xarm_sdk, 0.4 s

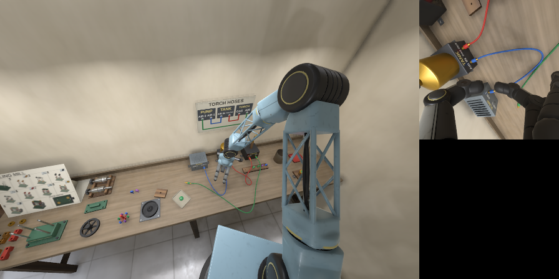R 613 283 976, 25 13 -96, -97 2 -25, 19, tips 0 -22 158, 30 124 157, 0 20 160, -30 125 157. Base. Head 15 45. Camera 19 225 1815, 68 19 -71, 27 -96 0
arm.set_servo_cartesian([613.1, 282.9, 976.0, -165.7, 7.4, -89.3])
arm.set_gripper_position(105)
arm.move_thumb(0.0, -22.3, 157.6)
arm.move_index(30.3, 124.4, 156.9)
arm.move_middle(0.0, 19.9, 159.7)
arm.move_ring(-30.3, 124.7, 157.1)
base.move(0.0, 0.0, 0.0)
head.move(15.4, 44.9)

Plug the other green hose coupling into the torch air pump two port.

arm.set_servo_cartesian([564.6, 368.0, 966.8, -170.8, 7.3, -74.7])
arm.move_thumb(0.0, -22.8, 157.5)
arm.move_index(30.3, 124.0, 157.5)
arm.move_middle(0.0, 20.1, 159.5)
arm.move_ring(-30.3, 124.9, 156.8)
